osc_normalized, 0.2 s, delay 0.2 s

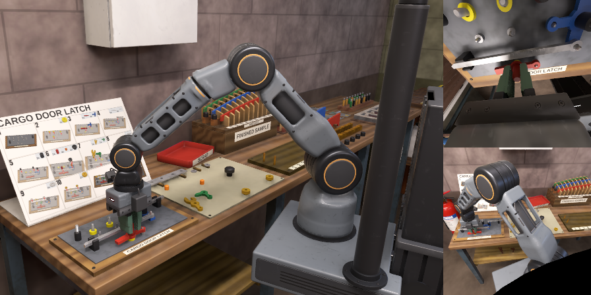R 481 243 50, 0 0 -100, -25 -97 0, 14. Base. Camera -83 941 562, 40 -86 -33, -90 -43 3

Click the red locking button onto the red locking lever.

[0.000, 0.000, 0.000, 0.000, 0.000, 0.000, 0.37, 0.000, 0.000, 0.000]
